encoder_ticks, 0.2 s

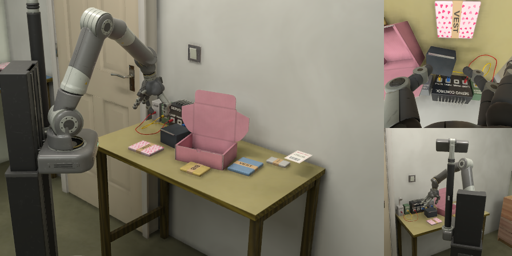R joints -21 18 34 112 -33 47 -83, 423 407 184, 20 16 -97, -73 69 -4, 70, tips 0 -48 175, 30 125 157, 0 46 178, -30 122 159. Torso joints 709. Camera 407 -1860 987, 7 93 -37, 100 -7 2
1814,2248,2432,3325,1674,2578,1105,70,0,-48,175,30,125,157,0,46,178,-30,122,159,709

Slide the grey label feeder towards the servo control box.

1810,2250,2438,3296,1665,2623,1073,71,0,-48,175,30,126,156,0,45,178,-30,125,157,709
